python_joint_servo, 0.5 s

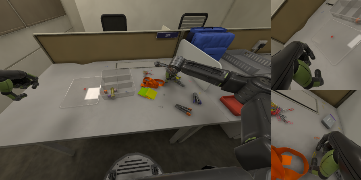R joints 86 49 -89 92 51 -75 73, 596 -290 9, 1 -1 -100, 91 -41 2, 11, tips 18 28 107, 18 65 108, 6 44 65, -10 41 59, -21 41 53. L joints 100 91 -74 116 92 -78 16, 398 401 160, 0 0 -100, -98 18 0, 17, tips 17 -24 107, 17 -69 107, 7 -43 74, -10 -40 66, -22 -39 60. Torso joints 220. Base. Head -6 46. Camera 101 -7 440, 69 -7 -72, -10 -100 0
right.servo_j([1.502, 0.849, -1.553, 1.600, 0.895, -1.308, 1.269])
right.gripper.move(0.011)
right.move_thumb(0.018, 0.028, 0.107)
right.move_index(0.018, 0.065, 0.108)
right.move_middle(0.006, 0.044, 0.065)
right.move_ring(-0.010, 0.041, 0.059)
right.move_little(-0.021, 0.041, 0.053)
left.servo_j([1.754, 1.595, -1.297, 2.019, 1.603, -1.362, 0.273])
left.gripper.move(0.017)
left.move_thumb(0.017, -0.024, 0.107)
left.move_index(0.017, -0.069, 0.107)
left.move_middle(0.007, -0.043, 0.074)
left.move_ring(-0.010, -0.040, 0.066)
left.move_little(-0.022, -0.039, 0.060)
torso.move(0.220)
base.move(0.000, 0.000, 0.000)
head.move(-0.100, 0.800)

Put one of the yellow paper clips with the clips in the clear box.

right.servo_j([1.655, 0.860, -1.506, 1.700, 1.022, -1.351, 1.092])
right.gripper.move(0.008)
right.move_thumb(0.017, 0.029, 0.106)
right.move_index(0.019, 0.060, 0.107)
right.move_middle(0.006, 0.044, 0.067)
right.move_ring(-0.010, 0.041, 0.060)
right.move_little(-0.021, 0.041, 0.054)
left.servo_j([1.755, 1.594, -1.295, 2.018, 1.604, -1.364, 0.273])
left.move_middle(0.007, -0.043, 0.073)
left.move_little(-0.021, -0.039, 0.060)
base.move(0.000, 0.000, -0.001)
head.move(-0.098, 0.800)
